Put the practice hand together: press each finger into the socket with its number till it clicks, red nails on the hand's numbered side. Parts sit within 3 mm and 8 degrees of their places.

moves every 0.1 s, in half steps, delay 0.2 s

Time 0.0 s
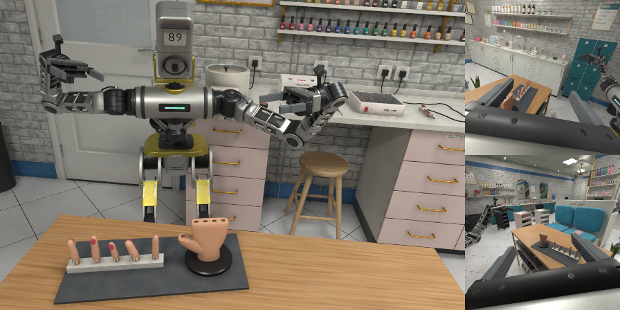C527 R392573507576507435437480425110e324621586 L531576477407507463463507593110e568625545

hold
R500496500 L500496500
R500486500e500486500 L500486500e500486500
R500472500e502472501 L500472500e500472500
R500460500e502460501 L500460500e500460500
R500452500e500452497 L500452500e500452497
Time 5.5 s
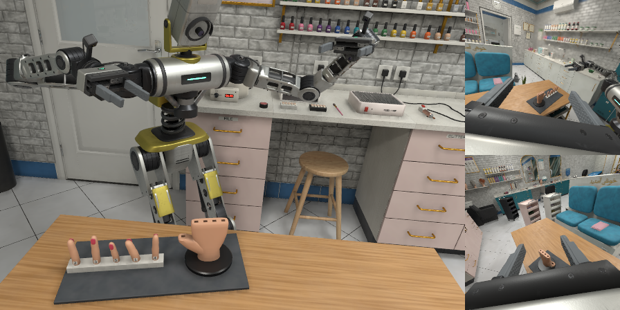C527 R450571435580530448446495416070e348568503 L581542507436507423423507564110e582591585

R517596462513524509500
R518602468513526509500
R517604478515528510500
R515600486515528510500
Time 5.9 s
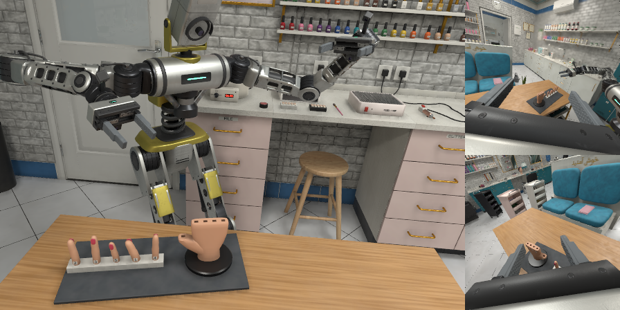C527 R454592426567541439433500426070e352568490 L581542507436507423423507564110e582591585

R511600496515526510500
R506598508515526510500
R503592518515528510500
R499586526515528510500
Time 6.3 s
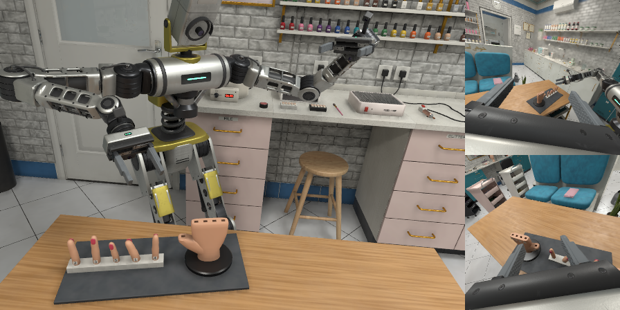C527 R457617426548555431418502443070e359574476 L581542507436507423423507564110e582591585

R492576530515526510500
R488566529515522510500
R490550523512518508500
R493532515506512505500
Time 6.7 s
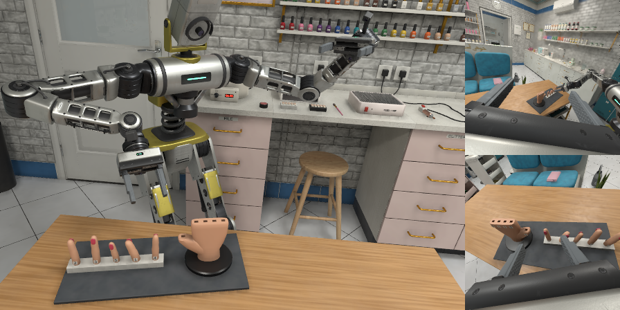C527 R455632432531565431409501459070e367581466 L581542507436507423423507564110e582591585

R495516509503506503500
hold
hold
hold
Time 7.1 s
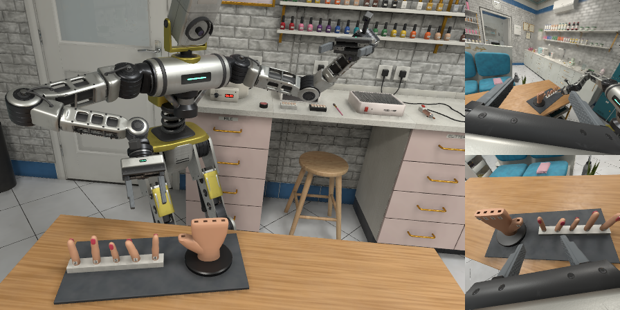C527 R454636433527567431407500463070e369583464 L581542507436507423423507564110e582591585

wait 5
R498496493503494508475
R494494479506486518500
R490492460511474530500
R486488446516462543500
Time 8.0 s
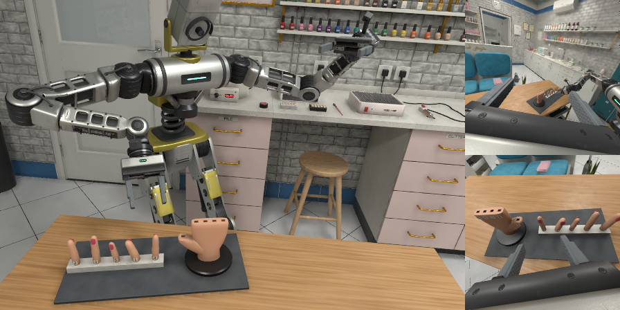C527 R454635432527569433408497460053e369582464 L581542507436507423423507564110e582591585

R481484446522452548500
R477486451525446548500
R473490458526440546500
R470494464529438543500
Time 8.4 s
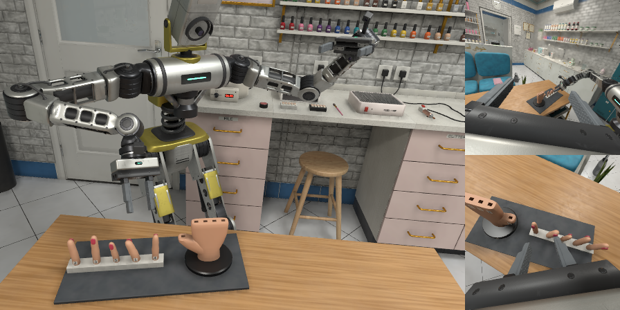C527 R450632420519586453433476429045e370579463 L581542507436507423423507564110e582591585

R471500469531436537500
R470504474531434532500
R470508477530436526500
R471508478530442521500
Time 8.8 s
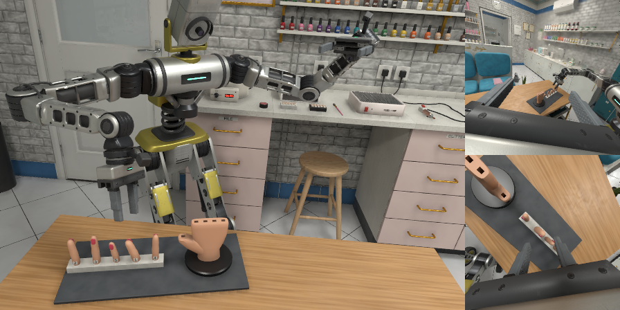C527 R444631413510597477474480405045e375580458 L581542507436507423423507564110e582591585

R480508483522456514500
R488508490512474508500
R493520496505488504500
R498532499502496501500
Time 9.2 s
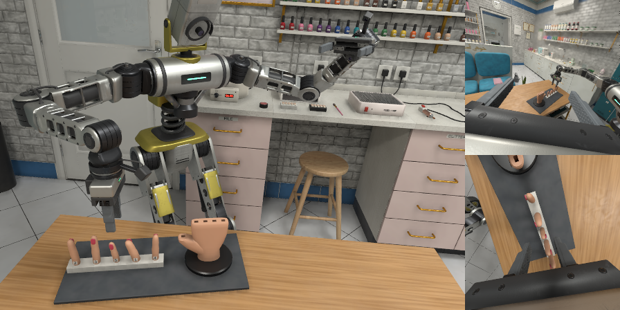C527 R439633409501600499514499401045e382581454 L581542507436507423423507564110e582591585

R500530500
R500522500e501498498
hold
hold
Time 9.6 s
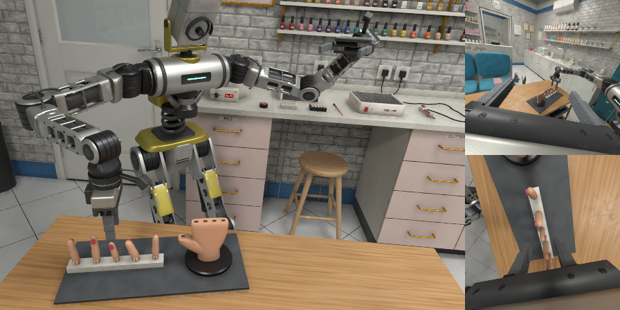C527 R439639409500600500516500401045e382582454 L581542507436507423423507564110e582591585

hold
hold
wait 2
R497526500
R496552502
